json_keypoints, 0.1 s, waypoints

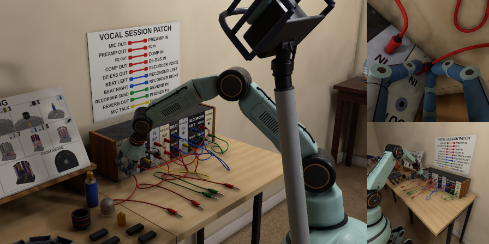R 605 251 54, 43 -1 -90, -22 97 -11, 11, tips 0 -17 144, 10 9 143, -5 8 144. Base. Camera -597 1187 782, 65 -68 -33, -72 -69 0
{"arm": {"points": [552.5, 252.5, 162.3, 608.0, 236.6, 56.0, 601.3, 266.2, 52.5], "thumb": [0.0, -17.3, 144.3], "index": [10.2, 9.1, 143.4], "middle": [-4.7, 7.6, 143.7]}, "base": [0.0, 0.0, 0.000]}

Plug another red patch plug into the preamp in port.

{"arm": {"points": [554.0, 251.2, 186.4, 593.0, 233.5, 73.1, 587.0, 265.4, 70.7], "thumb": [0.0, -16.8, 145.4], "index": [11.7, 8.3, 144.6], "middle": [-10.7, 9.4, 144.9]}, "base": [-0.2, 0.2, 0.000]}
